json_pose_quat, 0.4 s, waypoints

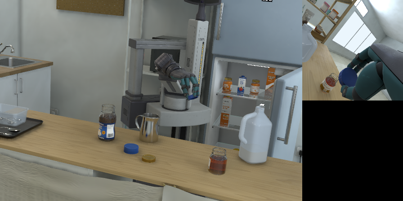R 625 -252 263, 53 11 -84, 83 15 54, 35, tips 15 18 122, 24 69 123, 6 68 123, -8 29 65, -17 31 57. Camera 2077 -1174 670, -87 43 -25, 43 90 8
{"arm": {"position": [0.625, -0.252, 0.263], "rotation": [0.177, 0.615, 0.736, 0.221], "gripper": 0.035, "thumb": [0.015, 0.018, 0.122], "index": [0.024, 0.069, 0.123], "middle": [0.006, 0.068, 0.123], "ring": [-0.008, 0.029, 0.065], "little": [-0.017, 0.031, 0.057]}}

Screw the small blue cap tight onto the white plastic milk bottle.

{"arm": {"position": [0.736, -0.158, 0.294], "rotation": [0.153, 0.530, 0.798, 0.242], "gripper": 0.020, "thumb": [0.016, 0.036, 0.118], "index": [0.023, 0.060, 0.121], "middle": [0.006, 0.059, 0.120], "ring": [-0.008, 0.029, 0.063], "little": [-0.016, 0.031, 0.057]}}
